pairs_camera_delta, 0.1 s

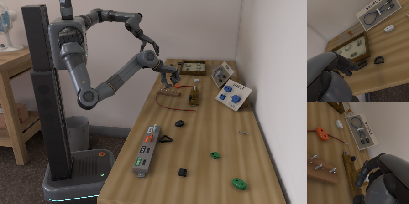R 106 -84 1454, 32 92 24, 80 -39 45, 6, tips 17 31 108, 25 62 109, 6 44 75, -13 40 67. L -30 -323 1832, 2 91 40, -98 9 -16, 96, tips 17 13 122, 29 -106 123, 6 -107 125, -18 -107 121. Base. Camera 592, -2 -91 -40

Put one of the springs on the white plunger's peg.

R: position x=+12 y=+2 z=+45 rotation rx=+2.6 ry=+1.4 rz=+3.7 grip=+1 thumb thumb_x=+0 thumb_y=+0 thumb_z=+0 index index_x=+0 index_y=+0 index_z=+0 middle middle_x=+0 middle_y=+0 middle_z=+0 ring ring_x=+0 ring_y=+0 ring_z=+0 | L: position x=+0 y=+0 z=+0 | base forward=+0 left=+0 turn_left=+0.0
